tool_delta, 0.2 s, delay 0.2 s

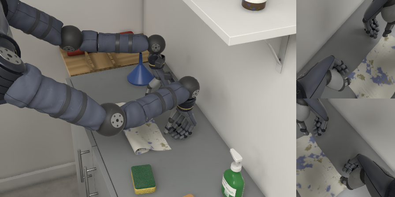R 88 1031 1180, -54 82 -20, 62 55 56, 16, tips 15 32 124, 21 62 126, 4 63 126, -13 60 122, -28 63 110. L 21 1031 1363, -54 82 -20, -84 -55 2, 15, tips 15 -32 124, 21 -62 126, 4 -62 126, -13 -61 122, -28 -66 110. Base. Camera 1067, 1 60 80, 100 -1 0

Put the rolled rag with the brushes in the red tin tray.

R502497481485495500504t500498500i500502500m500502500r500504500l501503499 L502503481514496500506t500503500i500497500m500497500r500497500l501499500 B500500500
